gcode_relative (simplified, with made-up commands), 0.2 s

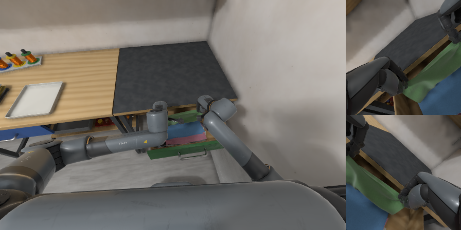R 514 -168 812, 14 2 -99, 97 19 14, 0, tips 15 45 121, 24 50 125, 6 55 122, -14 43 56. L 491 26 813, 15 0 -99, -99 -3 -15, 0, tips 17 -42 122, 24 -54 125, 6 -51 123, -14 -43 56. Base. Head -3 57. Camera 120 -3 1390, 54 -3 -84, -5 -100 0

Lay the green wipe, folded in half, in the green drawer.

T1 G91 G1 X-8.3 Y-1.3 Z-7.7 A-0.5 B2.3 C0.0 S0.0
T2 G91 G1 X-8.2 Y-0.3 Z-8.2 A0.1 B2.1 C0.0 S0.0
